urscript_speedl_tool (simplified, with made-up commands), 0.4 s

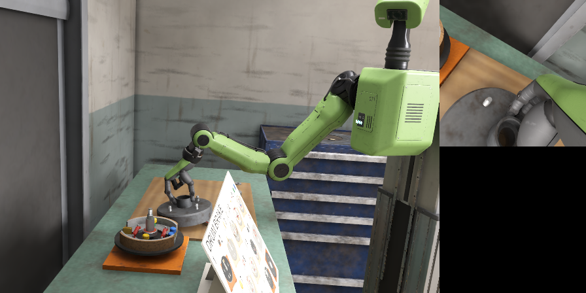R -98 479 1286, 23 97 -5, -95 24 19, 42, tips 15 8 125, 24 65 126, 6 65 127, -11 43 55. Base. Camera 1380, 1 22 97, 100 -6 0

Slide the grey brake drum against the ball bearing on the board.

speedl(in_tool([-0.001, -0.010, 0.006, -0.05, -0.03, -0.05]), a=5)
rq_move(183)
set_thumb([0.000, 0.000, 0.000])
set_index([0.000, 0.000, 0.000])
set_middle([0.000, 0.000, 0.000])
set_ring([0.000, 0.000, 0.000])
set_base([0.000, 0.000, 0.000])
